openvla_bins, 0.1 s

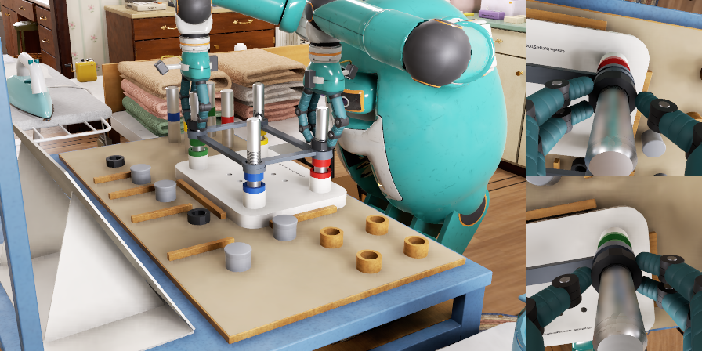R -138 -117 1374, -1 93 37, -40 -34 85, 34, tips 0 -26 145, 12 25 146, -12 25 146. L 113 -74 1251, 0 93 36, 59 29 -75, 34, tips 0 26 145, 12 -25 146, -12 -25 146. Base. Camera 516, 0 -94 -35

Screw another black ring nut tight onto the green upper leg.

128 128 128 128 128 128 76 128 126 128 128 130 128 128 130 128 128 128 128 128 128 128 77 128 128 128 128 126 128 128 126 128 128 128 128
